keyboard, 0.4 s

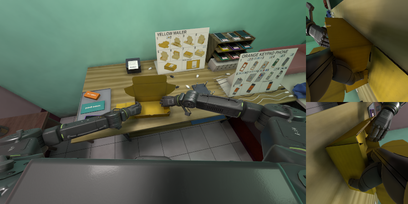R 87 575 356, -4 85 52, -99 2 -10, 20, tips 13 24 104, 18 57 106, 4 55 105, -10 51 101, -23 52 92. L -109 582 336, -8 60 79, -100 -6 -6, 0, tips 12 -32 104, 18 -42 105, 4 -42 105, -11 -40 102, -23 -40 91. Base. Head 1 57. Camera 608, 0 84 54, 100 0 0

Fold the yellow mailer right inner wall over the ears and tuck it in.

R> a1 f6 k7 e2 l4 x15 thumb 1 4 -3
